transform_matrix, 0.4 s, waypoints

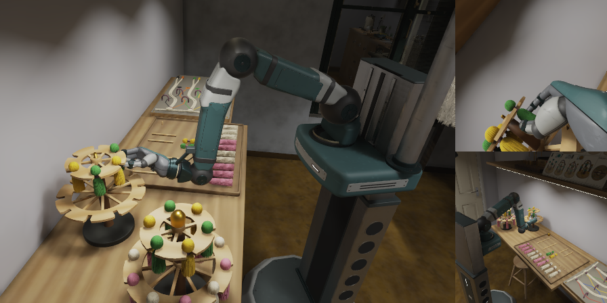R 687 22 204, 77 59 26, 59 -80 8, 9, tips 16 30 124, 16 64 125, 6 45 63. Base. Camera 568 741 658, -20 -83 -51, -98 20 6
matrix: -0.259 0.588 0.766 0.687 -0.092 -0.805 0.587 0.022 0.961 0.082 0.262 0.204; gripper: 0.009; thumb: 0.016 0.030 0.124; index: 0.016 0.064 0.125; middle: 0.006 0.045 0.063
base: 0.000 0.000 0.000

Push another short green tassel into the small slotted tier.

matrix: -0.225 0.627 0.746 0.678 -0.156 -0.779 0.608 0.038 0.962 0.021 0.273 0.203; gripper: 0.000; thumb: 0.016 0.039 0.122; index: 0.017 0.054 0.122
base: 0.000 0.000 0.001
